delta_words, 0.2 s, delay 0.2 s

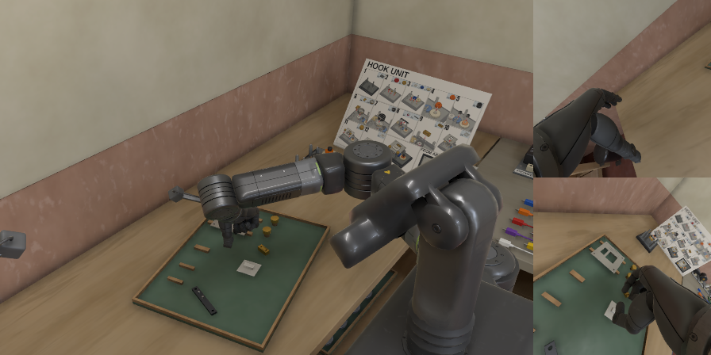R -83 755 889, 0 100 0, 30 0 95, 9, tips 17 30 107, 18 65 108, 7 43 74, -10 41 66, -21 39 59. L -397 520 396, 0 100 0, 78 0 -63, 96, tips 15 12 123, 21 -106 124, 4 -106 125, -13 -107 122, -28 -104 102. Base. Camera 845, -1 55 84, 100 1 0

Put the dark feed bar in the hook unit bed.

R left 28 down 13 near 48 cw 16 open 1t500499500m500501499r500500499l500500499 L left 1 B500500500
